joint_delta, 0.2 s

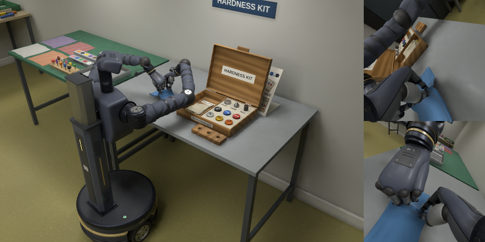R joints 92 14 -75 64 117 -82 -36, 545 34 51, -21 0 -98, -3 100 1, 0, tips 17 37 125, 17 52 126, 7 45 62, -10 43 56, -22 42 51. L joints 107 40 -93 111 107 -54 -22, 472 32 52, 21 0 -98, -3 100 -1, 0, tips 15 -39 125, 16 -53 126, 7 -45 63, -10 -43 56, -22 -42 51. Torso joints 447. Base. Camera -859 -1468 1123, 60 59 -55, 69 -72 -1

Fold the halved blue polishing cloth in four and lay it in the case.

R502499502499501497501500t500523491i504477489m500500500r500500500l501499501 L502499503498504496501501t503475490i505524489m500500500r500500500l501501501 B500500500
